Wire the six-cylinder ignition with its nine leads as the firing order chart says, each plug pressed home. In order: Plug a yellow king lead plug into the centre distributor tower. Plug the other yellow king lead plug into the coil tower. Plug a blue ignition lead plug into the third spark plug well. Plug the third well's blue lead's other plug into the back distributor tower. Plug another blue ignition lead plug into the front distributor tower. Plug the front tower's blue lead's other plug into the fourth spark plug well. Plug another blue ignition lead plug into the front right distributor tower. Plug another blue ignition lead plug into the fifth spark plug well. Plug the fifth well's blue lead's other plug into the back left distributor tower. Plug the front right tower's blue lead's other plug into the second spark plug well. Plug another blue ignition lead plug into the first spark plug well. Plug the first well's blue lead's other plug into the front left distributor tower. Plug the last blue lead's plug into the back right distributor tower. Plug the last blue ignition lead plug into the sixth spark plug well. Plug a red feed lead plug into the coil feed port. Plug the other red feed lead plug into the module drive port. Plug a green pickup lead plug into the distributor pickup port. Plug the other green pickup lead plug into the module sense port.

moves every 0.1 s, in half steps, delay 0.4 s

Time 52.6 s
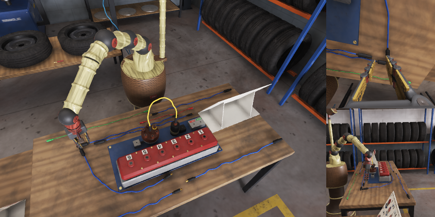C548 R394734392489598515421501438035e435618474

R502518504
R502504504
R501498503
hold
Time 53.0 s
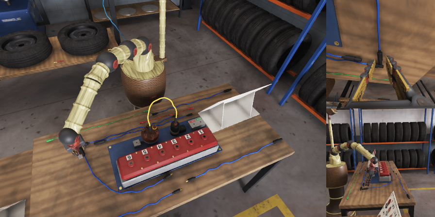C548 R388747387479594527421501438035e434641463

hold
R502500504500498500500
R503504502
R506508502
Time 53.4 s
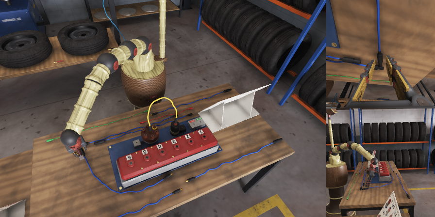C548 R388748387479594527421500438035e434643462

R504508501
R503508502
R503506502
R505506503500498500500
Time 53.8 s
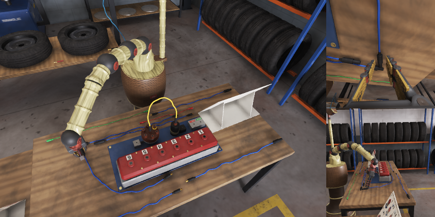C548 R388750387479594527422500437035e434644462

R505508503
R505508503
R503508502
R503506502
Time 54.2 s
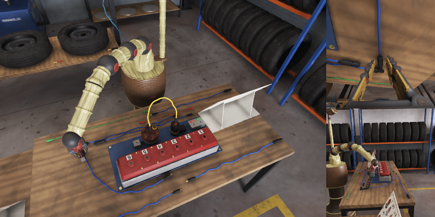C548 R389752387479594527422500437035e434645461

R500506507
R497506508
R496506509
R496506509
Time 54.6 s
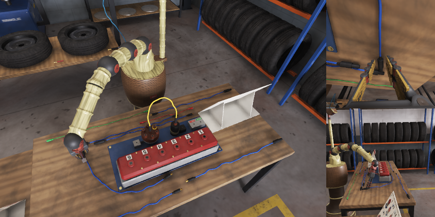C548 R389754386478594527423500437035e435647461

R495504511
R496504509
R502496504
hold
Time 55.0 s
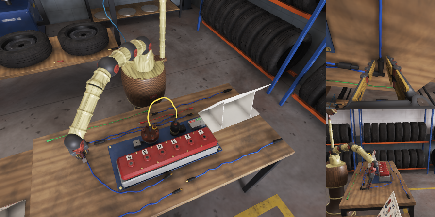C548 R389757387478594527423500437035e434648461

R502496501
hold
hold
hold
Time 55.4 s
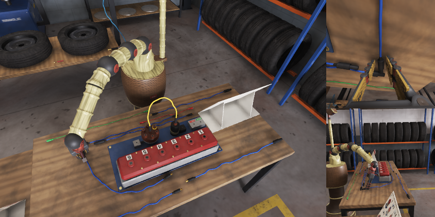C548 R388757388478594527423500437035e434647461

R499494504
R499494504500500500465
hold
hold
hold
